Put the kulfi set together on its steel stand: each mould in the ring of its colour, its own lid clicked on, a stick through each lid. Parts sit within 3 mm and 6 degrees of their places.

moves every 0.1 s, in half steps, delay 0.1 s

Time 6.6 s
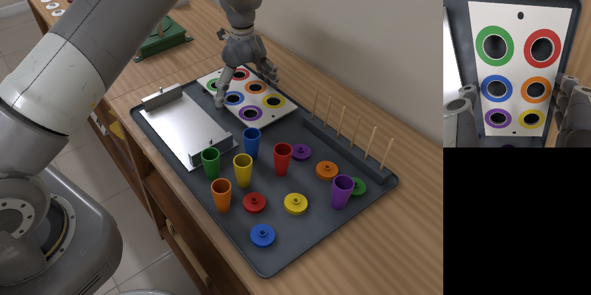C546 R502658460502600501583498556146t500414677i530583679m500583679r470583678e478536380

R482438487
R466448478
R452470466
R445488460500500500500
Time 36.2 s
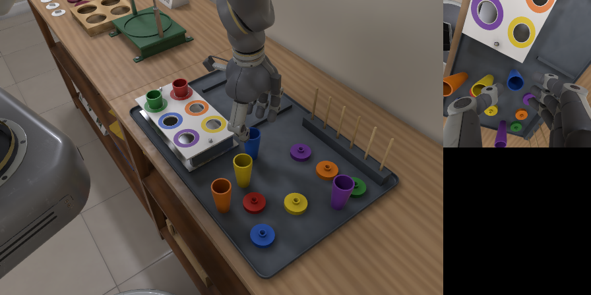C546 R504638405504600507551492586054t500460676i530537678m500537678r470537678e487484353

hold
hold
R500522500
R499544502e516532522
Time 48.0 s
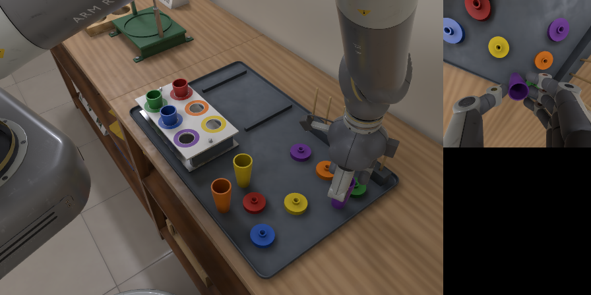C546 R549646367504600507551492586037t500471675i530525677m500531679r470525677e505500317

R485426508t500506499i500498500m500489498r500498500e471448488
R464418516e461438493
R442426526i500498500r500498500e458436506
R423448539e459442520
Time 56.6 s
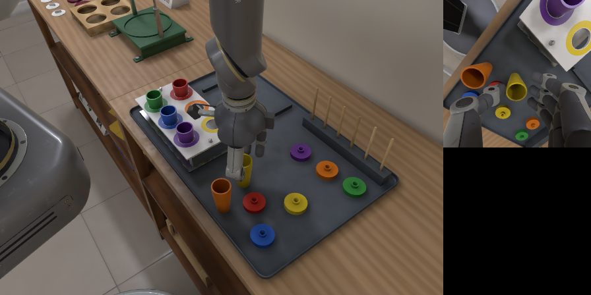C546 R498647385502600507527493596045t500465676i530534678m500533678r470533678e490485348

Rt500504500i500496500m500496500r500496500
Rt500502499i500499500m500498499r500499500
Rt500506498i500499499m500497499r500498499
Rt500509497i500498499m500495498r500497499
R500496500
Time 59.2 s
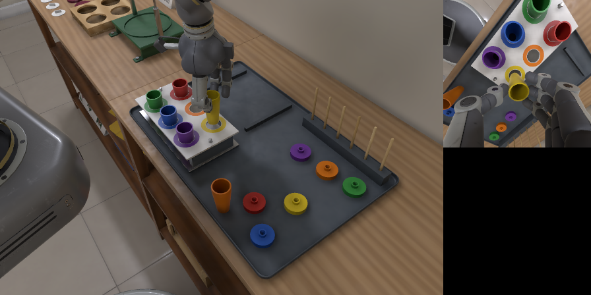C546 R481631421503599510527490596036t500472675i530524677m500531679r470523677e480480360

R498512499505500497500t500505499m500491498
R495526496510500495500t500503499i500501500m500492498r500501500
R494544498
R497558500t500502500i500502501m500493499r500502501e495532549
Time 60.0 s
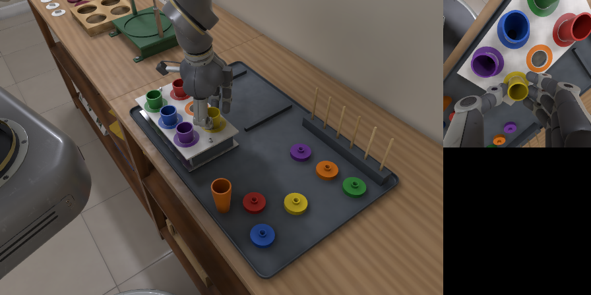C546 R480645421505599514526485595036t500470676i530526678m500530679r470525678e477486371

Rt500503499i500501500m500494499r500501500
Rt500502499m500495499
Rm500496499
Rt500501500i500499500m500499500
Rt500499500i500500499m500501500
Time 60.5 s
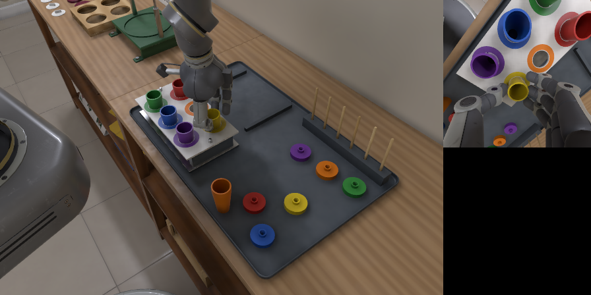C546 R480645421505599514526485595037t500470676i530526678m500530679r470525677e477486372

Rt500498500i500502500m500502500r500502500
Rt500496500i500504500m500503500r500504500
Rt500495500i500505500m500504500r500505500
Rt500494500i500507501m500505500r500507501
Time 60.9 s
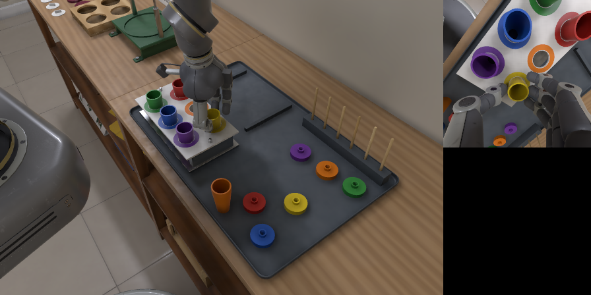C546 R480645421505599514526485595042t500468676i530528678m500533679r470527677e477486372

Rm500502500r500506501
Ri500505500m500500499
Rr500503500
hold
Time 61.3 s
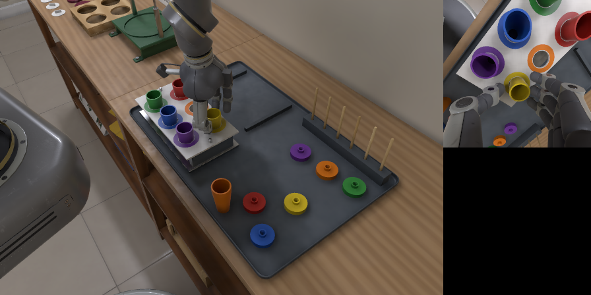C546 R480645421505599514526485595049t500463676i530534678m500536678r470533678e477486372

hold
hold
R500476500t500497500i500503500m500502500r500503500
R500456494
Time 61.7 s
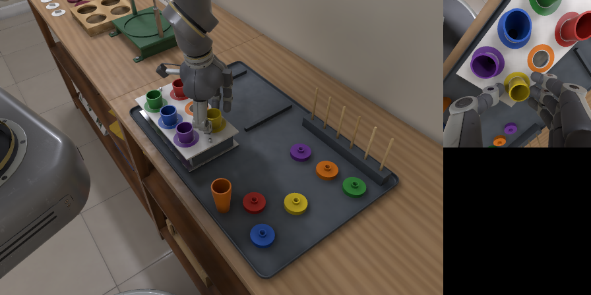C546 R480645421505599514526485595049t500463676i530535678m500535678r470535678e477486372

R503458463500502500500m500502500
R510470431499506502500
R511482414497510503500
R511492409496514502500e496474462
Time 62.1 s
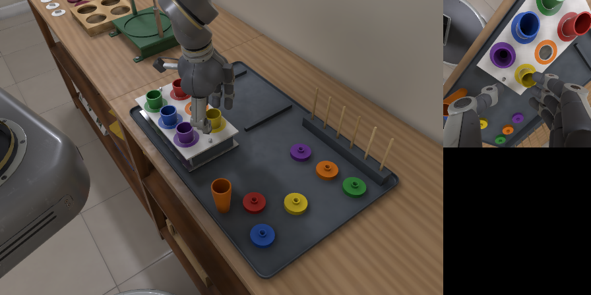C546 R482636411505599513529486595054t500460676i530538678m500537678r470537678e476478363

R511496409496518502500e495478469
R511498409495518503500e495480472
R511498409495516503500e495482472
R511500409495516503500e497486473
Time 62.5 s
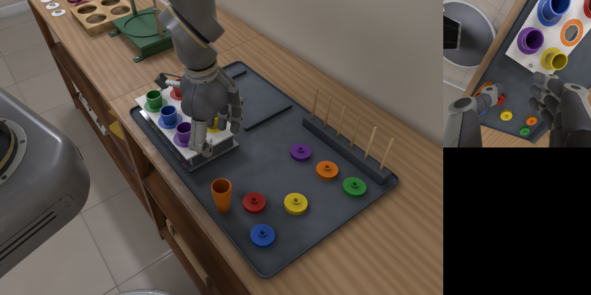C546 R484635390505599510541489590054t500460676i530538678m500537678r470537678e474472356

R513502410496516502500
R510506416496512502500
R503510445e484502531
R502516467499502502500e477512554
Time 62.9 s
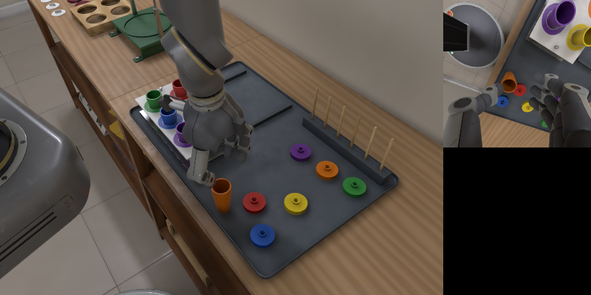C546 R486636371504600507550492586054t500460676i530538678m500537678r470537678e471469354

R503516484
R501508493498500499500
hold
hold
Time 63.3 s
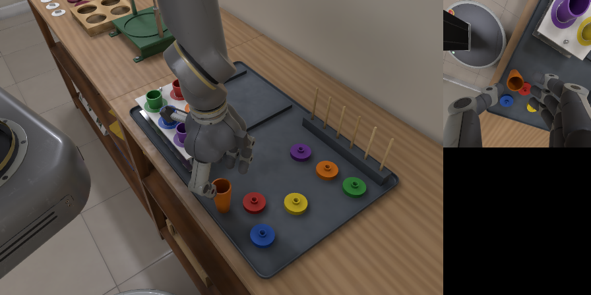C546 R486638368504600507551492586054t500460676i530538678m500537678r470537678e468472363

hold
hold
hold
hold
R500522500
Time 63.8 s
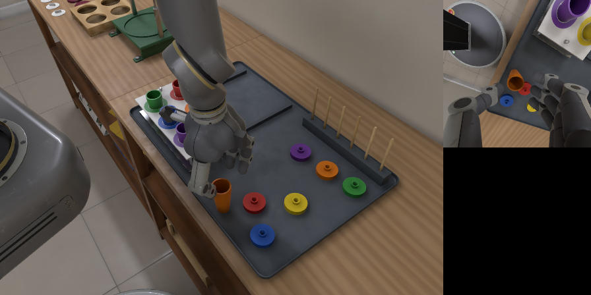C546 R486638368504600507551492586054t500460676i530538678m500537678r470537678e467472363

R500544500
R502544504
R502530501
R500514497
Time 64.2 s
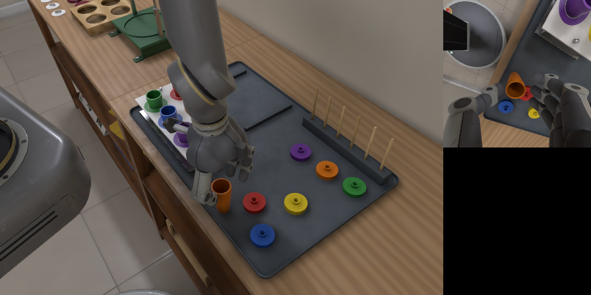C546 R486646368504600506551493586054t500460676i530538678m500537678r470538678e468479373

hold
hold
hold
Rt500505500i500497500m500496500r500496500
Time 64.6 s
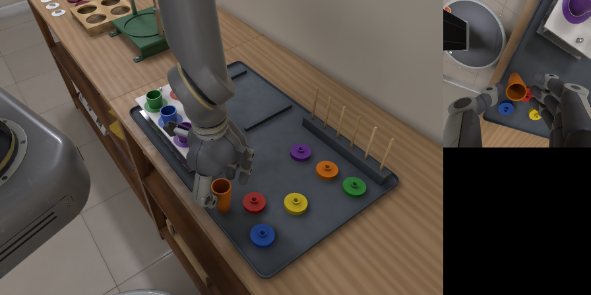C546 R486647368504600507551492586054t500460676i530538678m500537678r470538678e468482376

Rt500511500i500489500m500489500r500489500
Rt500503499i500499500m500499500r500498500
Rt500503500i500498500m500498500r500498500
Rt500505500i500496500m500496500r500496500
Rt500505500i500496500m500495500
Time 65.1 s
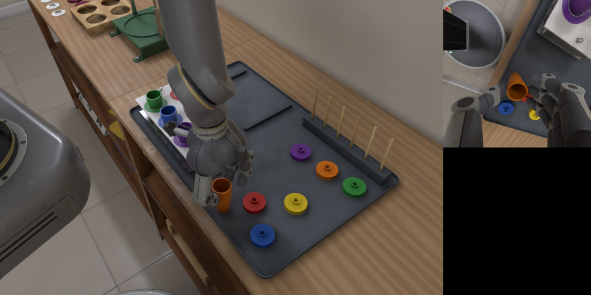C546 R486647368504600507551492586044t500466676i530534678m500533678r470533678e468481376

Rt500505500i500496500m500495500
Rt500502500i500501501m500499500r500499500
Rt500505498i500499500m500497499r500499499
Rt500508497i500497499m500495498r500498499
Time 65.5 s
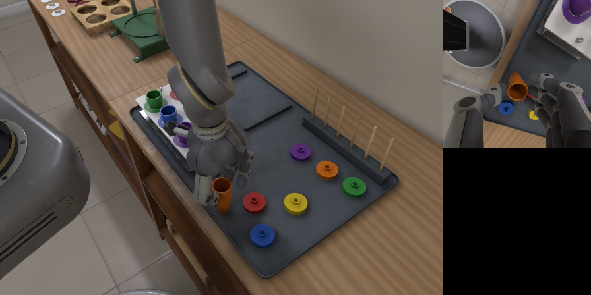C546 R486647368504600507551492586039t500468676i530530678m500531679r470527678e468481376

R500498500t500510497i500496499m500493498r500497499
R500492500
R499484502i500497499m500491498r500497499
R496474510m500490498
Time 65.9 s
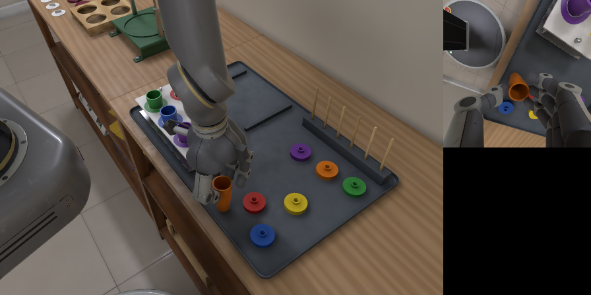C546 R486646368504600507551492586037t500472675i530527677m500532678r470525677e468481375

R494464522r500498500
R492460525499500502500i500499500e507458434
R492466525e522466423
R495476527e537482421
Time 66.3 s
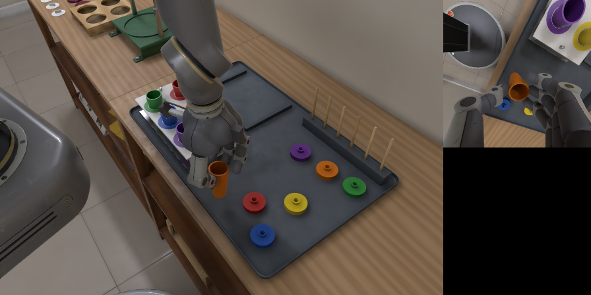C546 R485639372504600506551493586037t500472675i530525676m500532678r470523677e467472365

R496484529501500498500e535492435
R492484530e522496453
R494484532e510496474
R492486530e503496484
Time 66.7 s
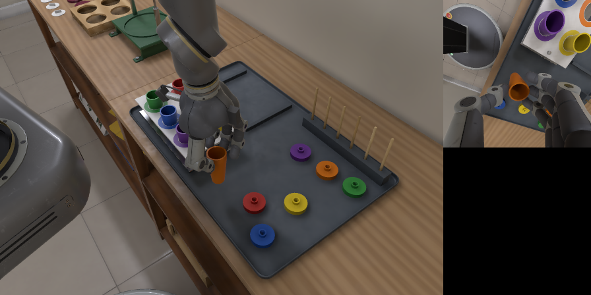C546 R484634379505600506551492586037t500472675i530525677m500532678r470523677e473469352

R490484539502500501500
R481478564
R477472587
R475470598503500500500
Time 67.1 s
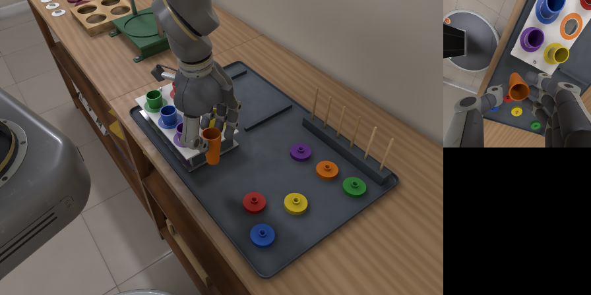C546 R481629391504600507551492586037t500472675i530525677m500532678r470523677e473469349

R474470599
R472472598
R475474598e499514531
R477478599503500500500e500518537
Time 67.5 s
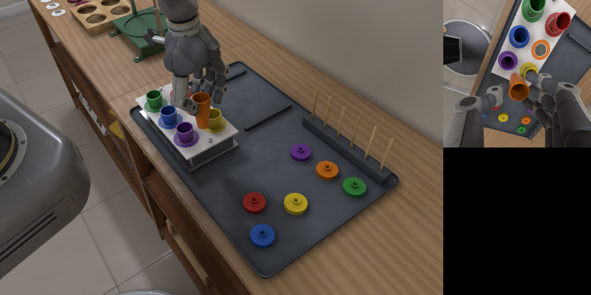C546 R475623413505600508551491586037t500472675i530525677m500532678r470523677e471470354

R475490598m500489498e499524547
R476516591e500538561
R481538576501498498500e501548565
R490550545e503542551
